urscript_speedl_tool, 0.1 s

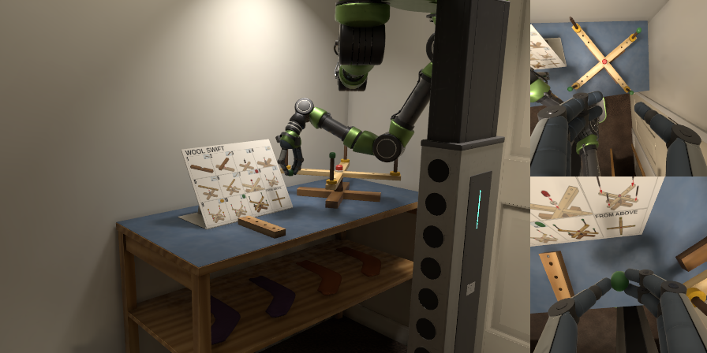R 97 377 1826, 0 100 -1, 76 0 65, 16, tips 0 -17 145, 12 17 146, -12 14 146. L 394 -53 2008, 5 98 21, 86 -15 49, 43, tips 0 31 145, 12 -30 147, -12 -30 147. Base. Camera 1351, 0 21 98, 100 0 0

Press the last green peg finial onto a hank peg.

speedl(in_tool([0.179, 0.120, -0.101, -0.01, 0.01, 0.41]), a=5) # right
rq_move(254) # right
set_thumb([0.000, 0.000, 0.000]) # right
set_index([0.000, 0.000, 0.000]) # right
set_middle([0.000, 0.000, 0.000]) # right
speedl(in_tool([0.000, 0.000, 0.000, 0.00, 0.00, 0.00]), a=5) # left
rq_move(167) # left
set_thumb([0.000, 0.000, 0.000]) # left
set_index([0.000, 0.000, 0.000]) # left
set_middle([0.000, 0.000, 0.000]) # left
set_base([0.000, 0.000, 0.00])
